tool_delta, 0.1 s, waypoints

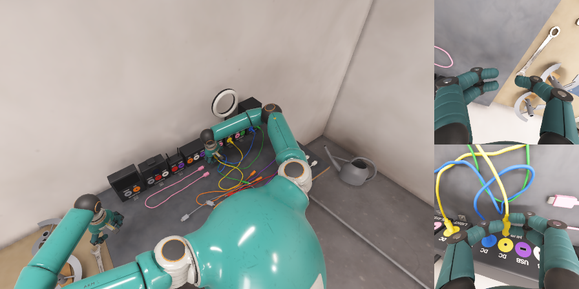R -62 944 808, 9 96 26, -74 24 -63, 5, tips 0 -12 129, 12 10 130, -12 10 131. L -463 848 366, -11 99 6, -52 -1 -85, 24, tips 0 21 130, 12 -20 131, -12 -20 131. Base. Camera 994, -4 72 69, 100 6 0

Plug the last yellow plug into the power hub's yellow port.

R479497506500500502495t500514491i500489494m500487493 L500500500500500500501t500500500i500500500m500500500 B501500500
